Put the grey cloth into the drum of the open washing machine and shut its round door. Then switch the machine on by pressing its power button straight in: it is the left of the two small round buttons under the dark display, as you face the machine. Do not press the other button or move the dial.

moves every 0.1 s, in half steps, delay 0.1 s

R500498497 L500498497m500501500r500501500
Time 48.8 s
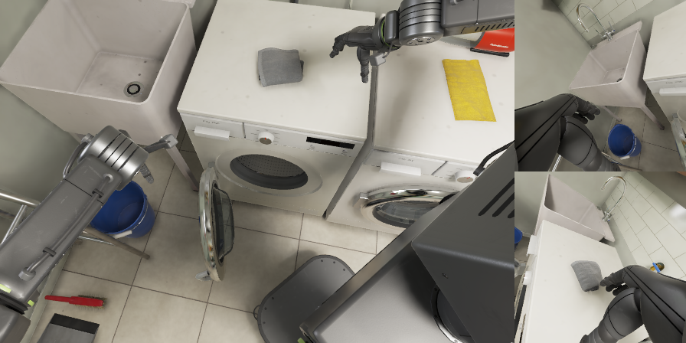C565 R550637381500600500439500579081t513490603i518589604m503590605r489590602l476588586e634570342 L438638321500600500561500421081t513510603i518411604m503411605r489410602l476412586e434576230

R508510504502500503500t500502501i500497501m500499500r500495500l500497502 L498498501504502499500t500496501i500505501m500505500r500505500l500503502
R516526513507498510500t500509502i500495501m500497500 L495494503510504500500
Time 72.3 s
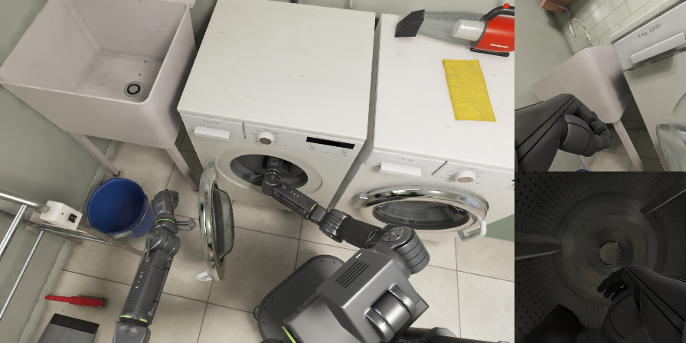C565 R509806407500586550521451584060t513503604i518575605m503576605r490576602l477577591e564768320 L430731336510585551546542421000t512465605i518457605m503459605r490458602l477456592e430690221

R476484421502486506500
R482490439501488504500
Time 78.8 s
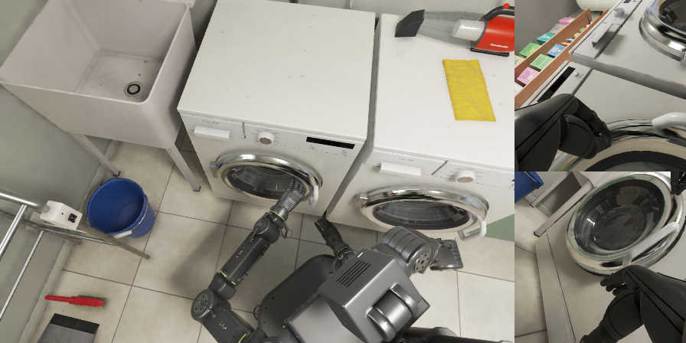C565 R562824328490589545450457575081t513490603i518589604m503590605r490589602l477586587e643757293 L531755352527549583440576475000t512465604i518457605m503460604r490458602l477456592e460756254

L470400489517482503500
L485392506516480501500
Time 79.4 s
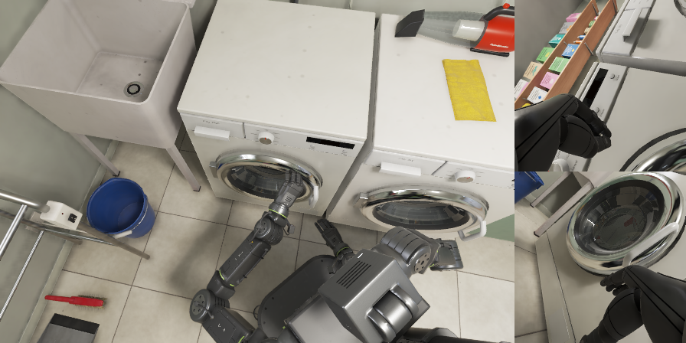C565 R562824328490589545450456575081t513490603i518589604m503590605r490589602l477586587e643757293 L526728353512538592443578475000t512465604i518457605m503460605r490458602l477456592e459754255

L501466504
Li500503499
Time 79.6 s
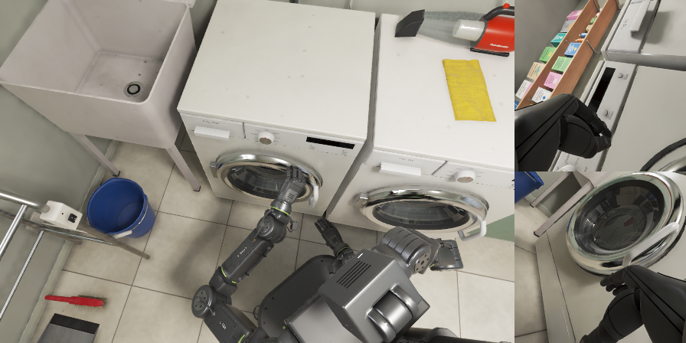C565 R562824328490589545450456575081t513490603i518589604m503590605r490589602l477586587e643757293 L526723354509536593444579474000t512465604i518457605m503460605r490458602l477456592e460754258

hold
hold
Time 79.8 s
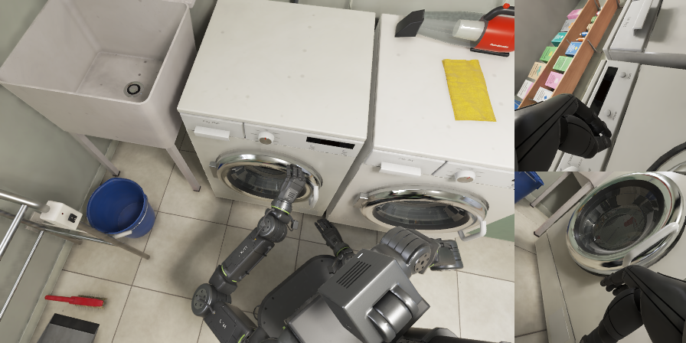C565 R562824328490589545450456575081t513490603i518589604m503590605r490589602l477586587e643757293 L526722354508536593444579474000t512465604i519458605m503460605r490458602l477456592e460753259

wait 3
Lt500496499
L499500498
hold
hold
Li499503499
hold
Lt501497499i499502500
Lt509494499i501492502m500497502r500499500
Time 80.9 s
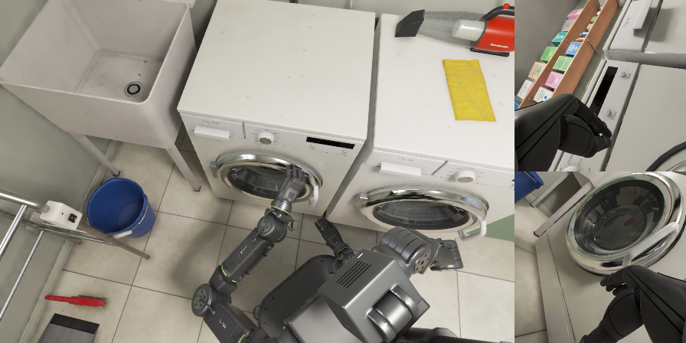C565 R562824328490589545450456575081t513490603i518589604m503590605r490589602l477586587e643757293 L526723354508536593444579474000t512465604i518457605m503460605r490458602l477456592e460753259

Lt528484492i504462501m498474507r498485504l498496501
Lt538472481i505438488m499441501r496460503l490479501
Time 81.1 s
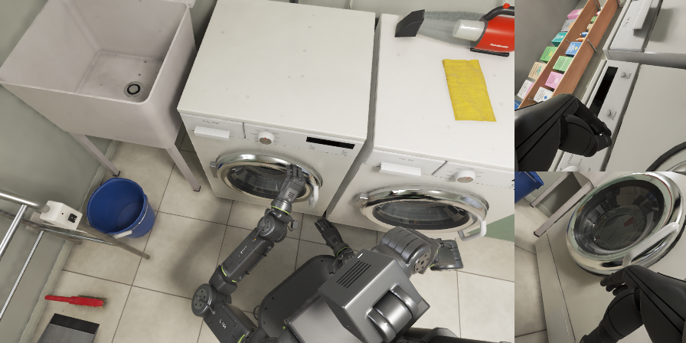C565 R562824328490589545450456575081t513490603i518589604m503590605r490589602l477586587e643757293 L526723354508536593444579474000t516463604i519453607m503458606r490457602l477456592e460753259

Lt532463469i503435477m501425485r496439493l487461494
Lt510461465i501452473m502441478r498440480l490451483
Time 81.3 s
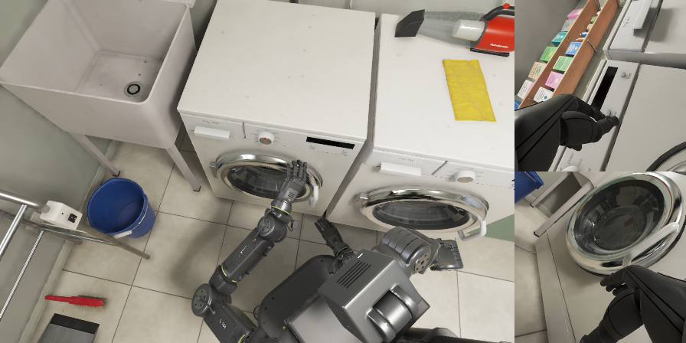C565 R562824328490589545450456575081t513490603i518589604m503590605r490589602l477586587e643757293 L526723354508536593444579474017t545447594i522414605m501420612r487433607l471444594e460753259

Lt497473474i500477482m502469482r500461480l497462480
Lt495487488i500492492m501490492r500484488l501482488
